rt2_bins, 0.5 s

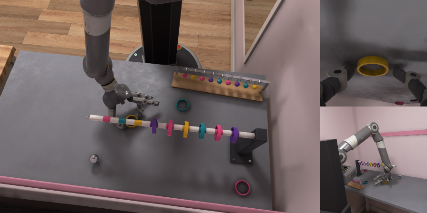R 526 -248 824, 52 26 -82, -43 90 1, 66, tips 0 -46 176, 30 124 157, 0 44 178, -30 124 157. Base. Camera 881 -191 1784, -37 7 -92, 20 98 0

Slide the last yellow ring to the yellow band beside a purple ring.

0 128 128 128 128 128 128 162 128 133 128 128 128 128 128 124 128 128 128 128 128 128 128
